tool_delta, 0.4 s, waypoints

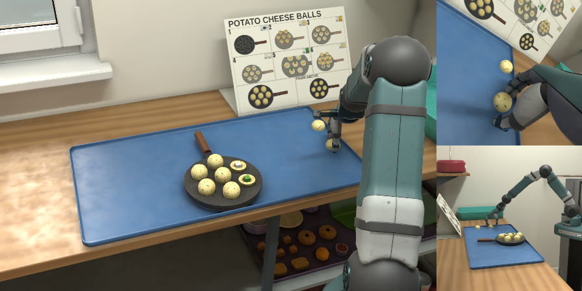R 331 745 1101, 0 100 0, 13 0 99, 50, tips 15 14 125, 24 79 125, 6 80 125. Base. Camera 775, 0 57 82, 100 -1 0

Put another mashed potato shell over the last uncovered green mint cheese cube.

R499509499500500500501t500500500i500500500 B500500500
